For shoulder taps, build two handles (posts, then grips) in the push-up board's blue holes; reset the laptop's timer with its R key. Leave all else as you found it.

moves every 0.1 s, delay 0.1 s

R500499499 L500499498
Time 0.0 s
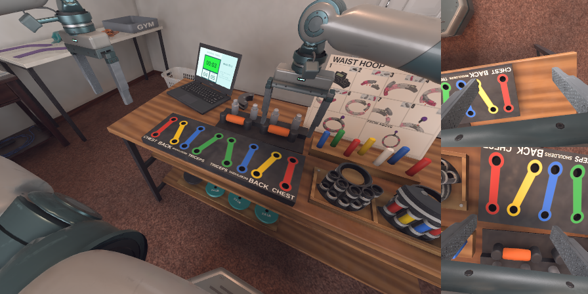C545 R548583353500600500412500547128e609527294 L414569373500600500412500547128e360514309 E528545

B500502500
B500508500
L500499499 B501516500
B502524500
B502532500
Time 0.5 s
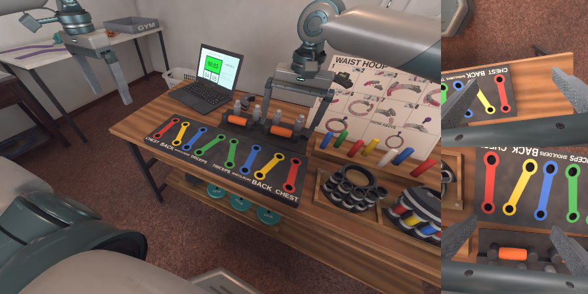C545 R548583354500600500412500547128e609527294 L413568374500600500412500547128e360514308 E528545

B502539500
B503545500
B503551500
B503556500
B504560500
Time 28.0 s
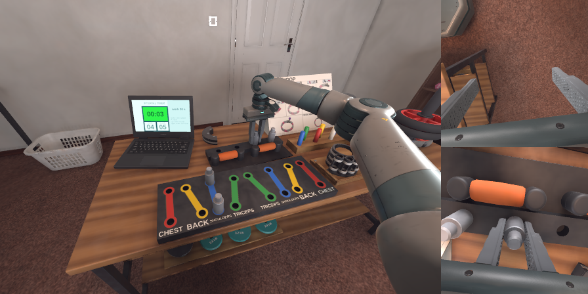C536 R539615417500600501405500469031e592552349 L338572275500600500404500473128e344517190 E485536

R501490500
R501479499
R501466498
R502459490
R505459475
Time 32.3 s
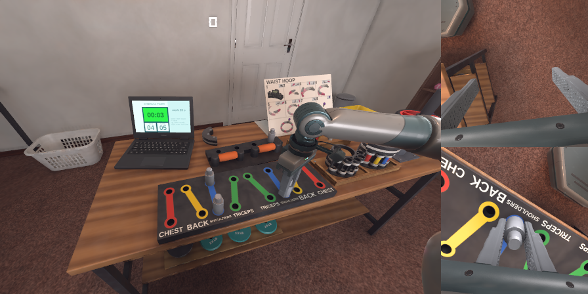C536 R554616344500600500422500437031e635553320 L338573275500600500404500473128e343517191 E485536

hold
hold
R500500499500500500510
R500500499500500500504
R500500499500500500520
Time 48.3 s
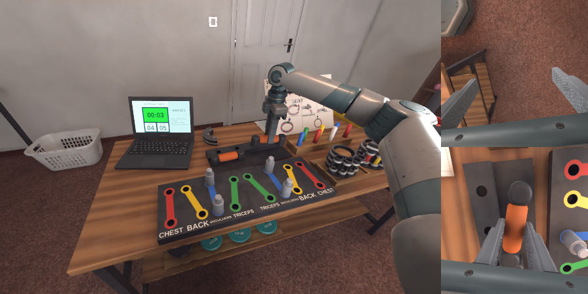C536 R551604405500600501507501400033e608550342 L338573275500600500404500473128e343518190 E485536

R500482474500522500500
R500484473499522501500
R500486472499522500500
R500487471499523500500
R500489471500522500500
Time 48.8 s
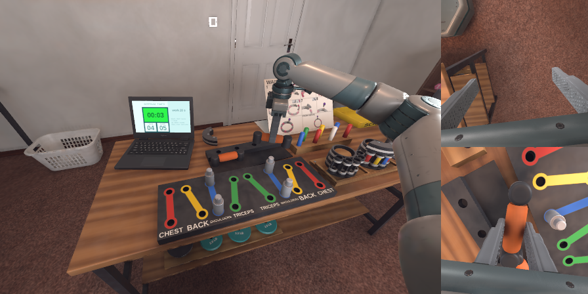C536 R551595393500600500469500405033e613547338 L338573275500600500404500473128e343518191 E485536

R500490470500522500500
R500491470500522501500
R500492470499523501500
R500492470499523500500
R500492469499523500500e509493492
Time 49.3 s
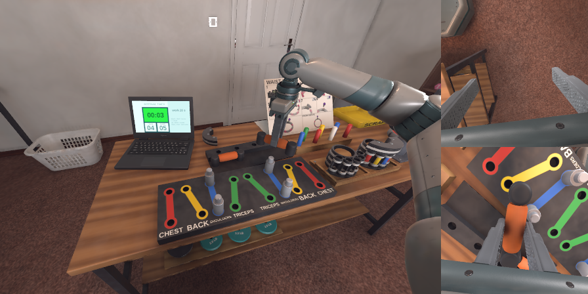C536 R551591381500600501441501419033e619545334 L338573275500600500404500473128e343518191 E485536

R500492469500522500500
R500493469500522500500
R499494469500522500500
R500497470499522500500
R500503473499521501500
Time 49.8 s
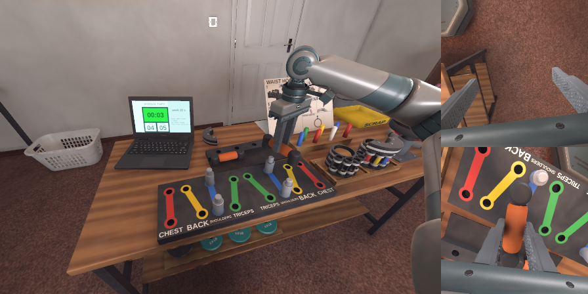C536 R550588368501600501417501444033e623543330 L338573275500600500404500473128e343518191 E485536

R500508478499519501500
R500510485500515500500
R501509492500510500500
R501505497500505500500
hold
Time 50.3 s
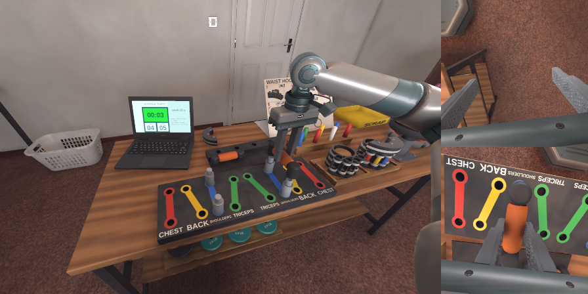C536 R550591358500600500404501471033e626544328 L338573275500600500404500473128e343518191 E485536

hold
R500499499
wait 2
R500502499500501500500
R501505499500501501500
R501507499
R501507499
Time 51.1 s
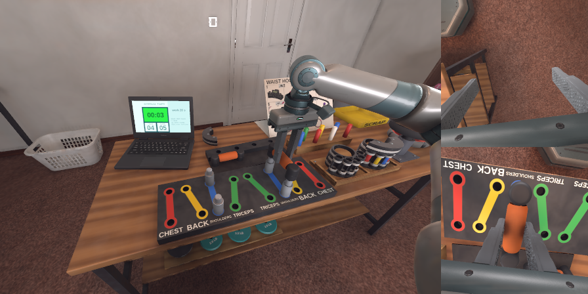C536 R550592358500600500404500473033e627544328 L338573275500600500404500473128e343518191 E485536

R501506499
R501506499
R501506499
R500507499
R500508499
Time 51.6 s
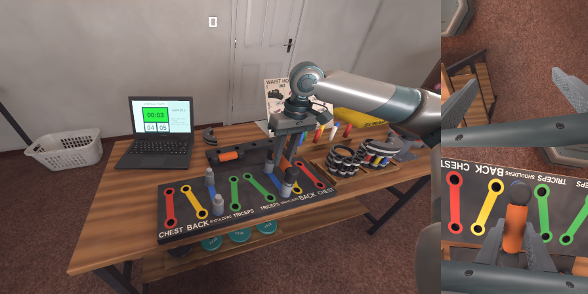C536 R550596358500600500404500474033e627546327 L338573275500600500404500473128e343518191 E485536

R501507499
R501504499
hold
hold
hold
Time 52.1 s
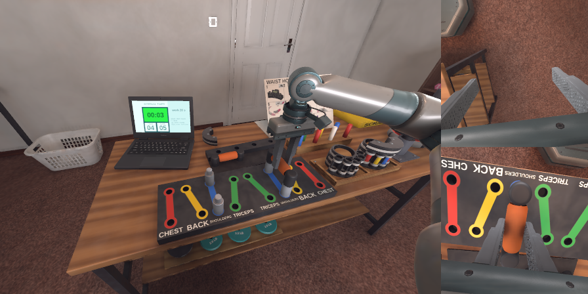C536 R550598358500600500404500473033e628547327 L338573275500600500404500473128e343518191 E485536

R501500500500500500509
R501501500
R501502499
R500503499
R500503499500500500509
hold
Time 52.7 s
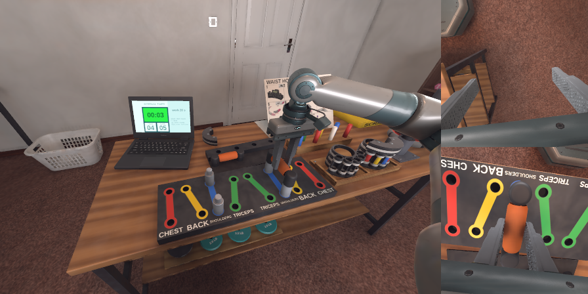C536 R550599358500600500404500473034e628548327 L338573275500600500404500473128e343518191 E485536

R501502499
R501503499
R501504499
R501505499
R501505499500500500509
hold
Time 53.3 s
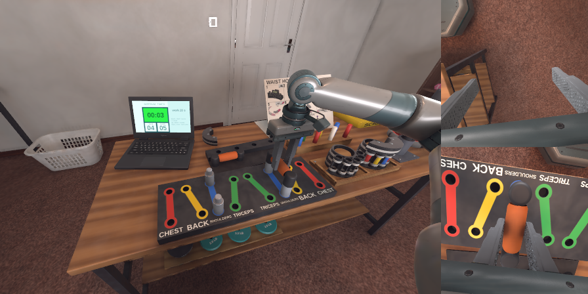C536 R550600358500600500404500473035e628548328 L338573275500600500404500473128e343518191 E485536

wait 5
R501499499
hold
hold
hold
R500499500500500500525
hold
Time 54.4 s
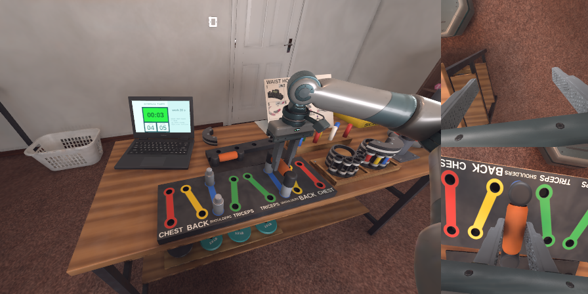C536 R550601358500600500404500473035e628548327 L338573275500600500404500473128e343518191 E485536

hold
R501500499
R501498499
R501493499
R501485499500499500500
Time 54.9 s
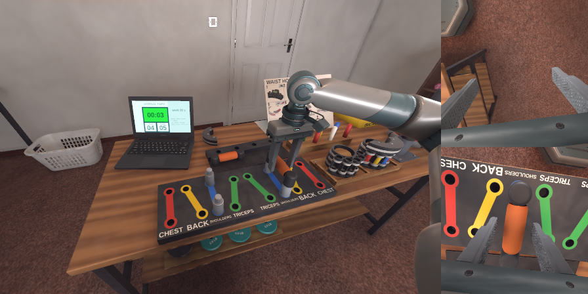C536 R550600358500600500404500473060e628548327 L338573275500600500404500473128e343518191 E485536

R500478499500496500500
R498473501500492500500
R494471504500486500500
R490474508500481500500
R484479512500478500500
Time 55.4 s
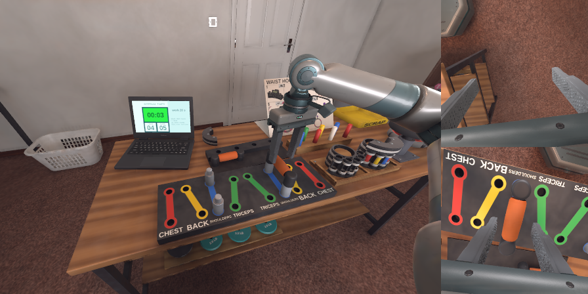C536 R549592359500600500406500465060e626545329 L338573275500600500404500473128e343518191 E485536

R480485516500477500500
R476492518500477500500e475488517
R476497519500478500500e475484515
R476501519501478500500
R476503519501478500500
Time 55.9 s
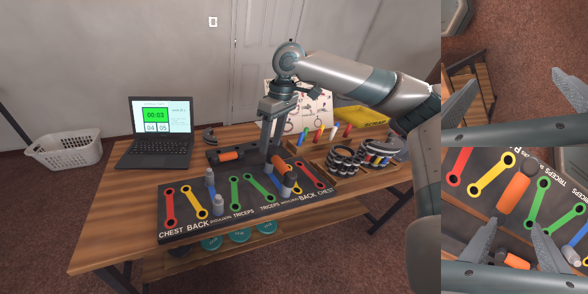C536 R540586366500600499424500435060e616540335 L338573275500600500404500473128e343518191 E485536

R476505519501477500500
R475507519501477501500
R475508519500477501500
R476508519501478500500
R477509519501478500500
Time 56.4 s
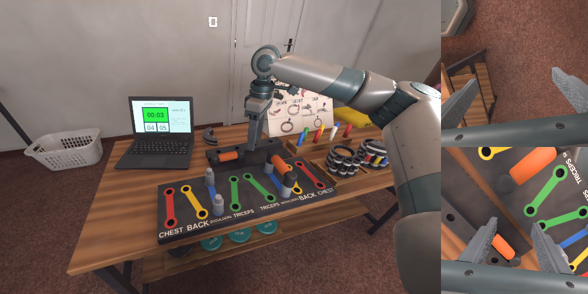C536 R528589376500600499454499411060e605540342 L338573275500600500404500473128e343518191 E485536

R477509518501478500500
R476509518500477501500
R476509518500477501500e473503511
R477511518501478500500
R478512518501478500500
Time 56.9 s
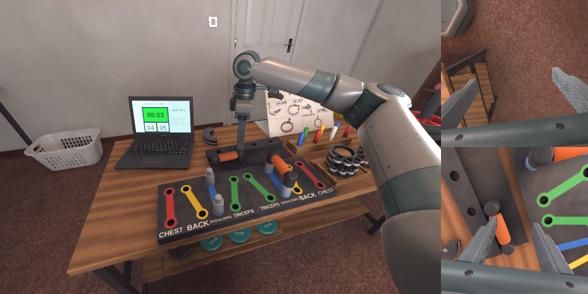C536 R517593384500600499487499401060e593542348 L338573275500600500404500473128e343518190 E485536

R478514517501478500500
R481517516500478501500
R485520513501479501500
R490520509501482500500
R494515505501487500500
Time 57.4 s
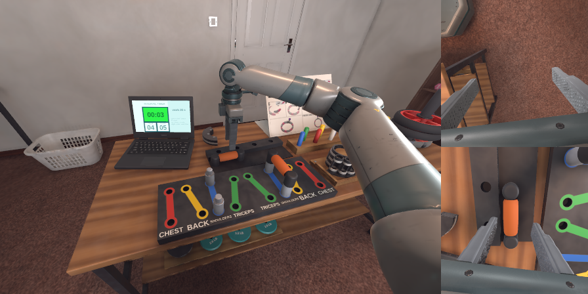C536 R509599391500600499518499402060e583546352 L338573275500600500404500473128e344517190 E485536

R498510502500492500500
R500505500500496501500
hold
hold
hold
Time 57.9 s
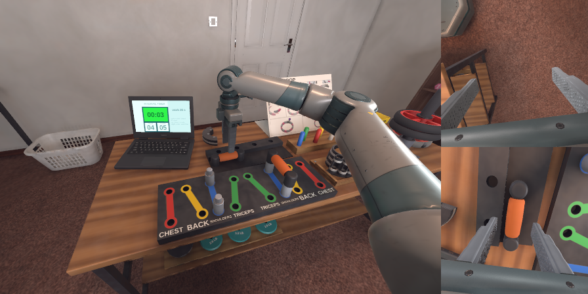C536 R507604392500600500531500405060e581548352 L338572275500600500404500473128e343518190 E485536

R501505499
R502512500
R502524500500499500500
R502532500e500515501
R501531500
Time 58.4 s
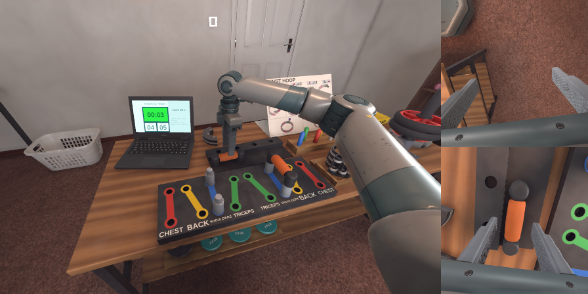C536 R507610392500600500531500405060e582551352 L338572275500600500404500473128e343518190 E485536

R501523499501500500500
R501512499
R501505499
hold
hold
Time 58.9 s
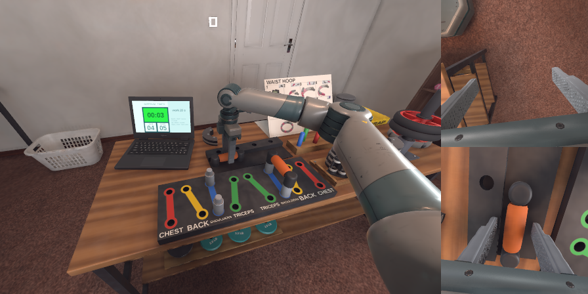C536 R507618392500600501531501405060e582555352 L338573275500600500404500473128e343518190 E485536

R501499499500500500460
R501499499500500500460
R501499499500500500460
R501499500500500500490
R501498500500500500490
R501492500500500500490
